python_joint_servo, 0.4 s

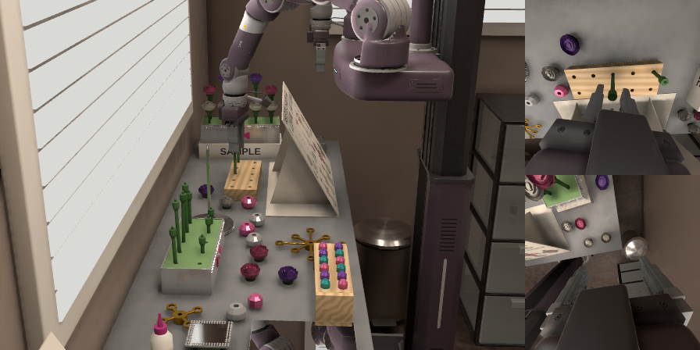R joints 72 27 28 103 0 23 -71, 174 -529 272, 0 0 -100, 0 -100 0, 94. L joints -41 65 25 59 0 31 26, 417 -120 122, -1 1 -100, -26 -97 0, 32. Torso joints 884. Base. Camera 236 1750 741, 5 -93 -35, -100 -6 0
right.servo_j([1.249, 0.465, 0.484, 1.798, -0.002, 0.394, -1.247])
right.gripper.move(0.094)
left.servo_j([-0.710, 1.136, 0.429, 1.035, 0.005, 0.549, 0.448])
left.gripper.move(0.032)
torso.move(0.884)
base.move(0.000, 0.000, 0.000)

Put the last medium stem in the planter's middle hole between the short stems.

left.servo_j([-0.711, 1.137, 0.428, 1.034, 0.005, 0.552, 0.448])
left.gripper.move(0.000)
